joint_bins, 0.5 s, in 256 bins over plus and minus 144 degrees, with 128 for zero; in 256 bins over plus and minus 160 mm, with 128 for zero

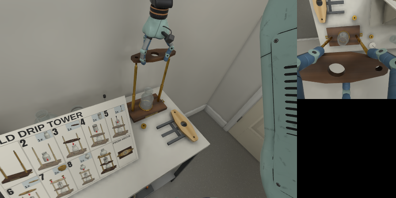R joints 13 27 78 1 67 -69, 545 -123 350, 1 -1 -100, 56 83 0, 92, tips 0 -57 146, 45 29 145, -45 26 147. Torso joints 285. Base. Camera 118 194 657, 54 -43 -72, -51 -85 13

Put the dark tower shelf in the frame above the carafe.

128 128 129 128 126 128 140 128 128 128 128 128 128 128 128 128 128 128 128 128
